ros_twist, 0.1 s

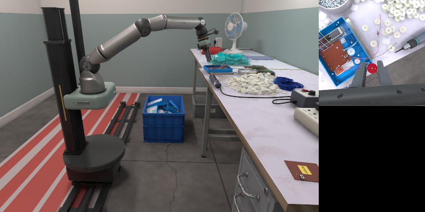R 763 134 326, 32 -13 -94, -37 -93 0, 22. Base. Camera 509 -1254 561, -4 93 -38, 100 4 0

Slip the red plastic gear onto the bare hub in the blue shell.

twist: {linear: {x: 0.000, y: 0.000, z: 0.000}, angular: {x: 0.00, y: 0.00, z: 0.00}}
gripper: {position: 0.019}
cmd_vel: {linear: {x: 0.001, y: 0.162}, angular: {z: 0.00}}
